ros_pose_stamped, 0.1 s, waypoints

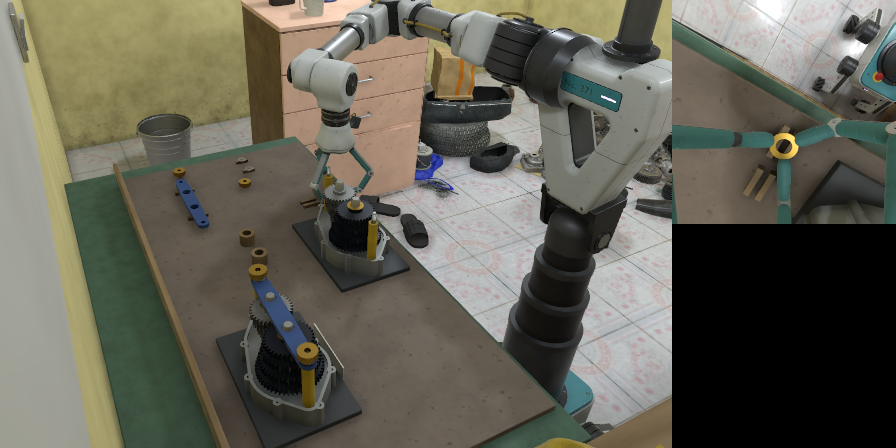R 344 -384 849, 0 0 -100, 7 100 0, 26, tips 0 -19 167, 17 10 167, -17 10 167. Base. Camera 912 560 1563, -42 -70 -57, -86 51 1
pose: {position: {x: 0.3439, y: -0.3841, z: 0.8487}, orientation: {x: -0.033, y: -0.999, z: 0.001, w: 0.002}}
gripper: {position: 0.0259}
thumb: {thumb_x: 0.0000, thumb_y: -0.0186, thumb_z: 0.1674}
index: {index_x: 0.0173, index_y: 0.0098, index_z: 0.1674}
middle: {middle_x: -0.0170, middle_y: 0.0098, middle_z: 0.1672}
base: {forward: 0.0000, left: 0.0000, turn_left: 0.000}

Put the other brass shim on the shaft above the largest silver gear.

pose: {position: {x: 0.3436, y: -0.3849, z: 0.8484}, orientation: {x: -0.032, y: -0.999, z: 0.000, w: 0.002}}
gripper: {position: 0.0099}
thumb: {thumb_x: 0.0000, thumb_y: -0.0153, thumb_z: 0.1654}
index: {index_x: 0.0118, index_y: 0.0068, index_z: 0.1653}
middle: {middle_x: -0.0121, middle_y: 0.0073, middle_z: 0.1652}
base: {forward: 0.0000, left: -0.0001, turn_left: 0.000}
